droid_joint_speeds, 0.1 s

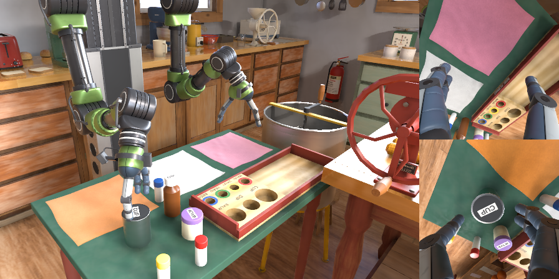R joints 2 11 107 -27 -87 -142, 559 -289 122, 0 0 -100, -69 73 0, 90, tips 0 -54 145, 12 53 146, -12 53 146. L joints -4 -9 137 -21 -93 -154, 413 240 164, 0 0 -100, 86 51 0, 126, tips 0 75 145, 12 -74 147, -12 -74 147. Torso joints 601. Base. Camera 1152 -595 582, -67 62 -41, 67 74 2

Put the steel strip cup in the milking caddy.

[0.01, -0.08, -0.17, -0.01, 0.22, 0.11, 0.28, 0.000, 0.000, 0.000, 0.000, 0.000, 0.000, 0.000, 0.000, 0.000, 0.00, 0.00, 0.00, 0.00, 0.00, 0.00, 0.00, 0.000, 0.000, 0.000, 0.000, 0.000, 0.000, 0.000, 0.000, 0.000, 0.000, 0.000, 0.000, 0.00]
